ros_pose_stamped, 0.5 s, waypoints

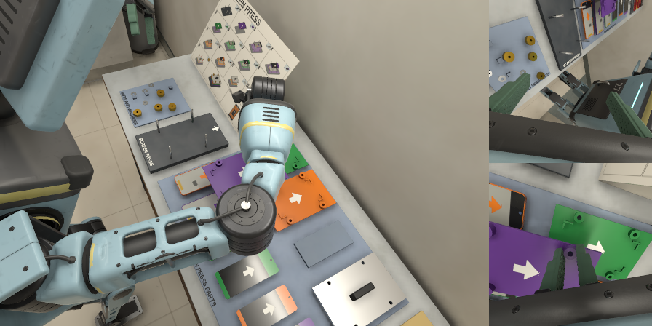R 597 -146 937, 0 0 -100, 92 38 0, 18. L 485 263 1070, -30 -69 -66, -50 -48 72, 110. Base. Camera 219 -501 1631, 39 39 -83, 81 -58 10
right_pose: {position: {x: 0.5974, y: -0.1460, z: 0.9366}, orientation: {x: 0.556, y: 0.831, z: 0.000, w: 0.002}}
right_gripper: {position: 0.0175}
left_pose: {position: {x: 0.4853, y: 0.2627, z: 1.0700}, orientation: {x: 0.859, y: -0.305, z: -0.028, w: 0.410}}
left_gripper: {position: 0.1100}
base: {forward: 0.0000, left: 0.0000, turn_left: 0.000}

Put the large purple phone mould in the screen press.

right_pose: {position: {x: 0.5369, y: 0.0502, z: 0.9593}, orientation: {x: 0.556, y: 0.831, z: -0.003, w: -0.001}}
right_gripper: {position: 0.0003}
left_pose: {position: {x: 0.4852, y: 0.2628, z: 1.0699}, orientation: {x: 0.859, y: -0.305, z: -0.028, w: 0.410}}
base: {forward: -0.0002, left: 0.0001, turn_left: 0.000}
